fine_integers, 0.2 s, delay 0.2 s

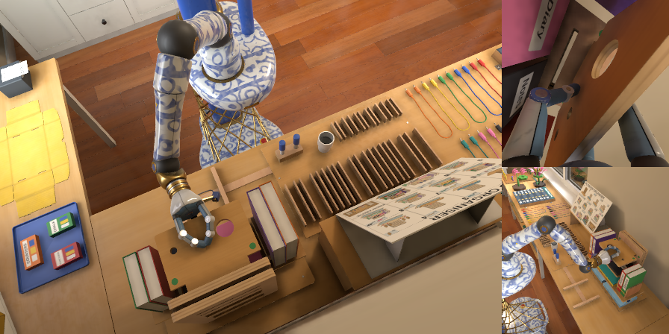R 694 -266 320, 99 11 2, -2 -1 100, 5, tips 0 -17 145, 5 5 142, -6 5 142. Base. Camera 929 -170 1129, -42 9 -90, 39 92 -9
69398,-26562,31964,11433,12700,13104,537,0,-1704,14461,522,521,14200,-554,526,14177,0,0,0

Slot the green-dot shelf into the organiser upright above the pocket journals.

70649,-26424,32035,11394,12658,13129,287,0,296,13440,-1175,-624,12835,1062,-616,12808,6,-20,-1
